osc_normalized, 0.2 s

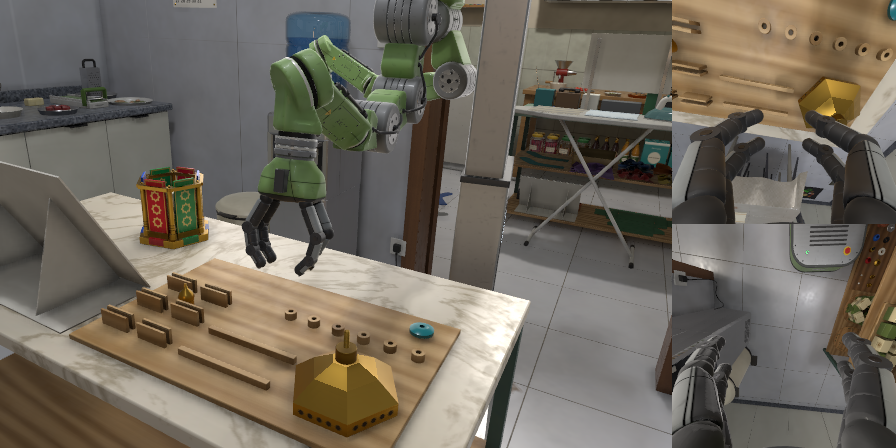R 451 -283 1000, 0 0 -100, 0 100 0, 126, tips 18 -74 147, 18 74 147, -18 74 147, -18 -74 147. L 118 715 997, 0 20 -98, -100 -1 -1, 45, tips 19 30 146, 18 -31 146, -18 -31 146, -18 31 146. Base. Camera -174 1338 1315, 31 -88 -35, -94 -34 3

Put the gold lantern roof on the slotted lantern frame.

[0.000, 0.002, 0.001, 0.000, 0.000, 0.000, -1.00, 0.000, 0.000, 0.000, 0.000, 0.000, 0.000, 0.000, 0.000, 0.000, 0.000, 0.000, 0.000, -0.251, 0.146, -0.014, 0.021, 0.007, 0.313, 0.28, 0.000, 0.000, 0.000, 0.000, 0.000, 0.000, 0.000, 0.000, 0.000, 0.000, 0.000, 0.000, 0.000, 0.000, 0.000]
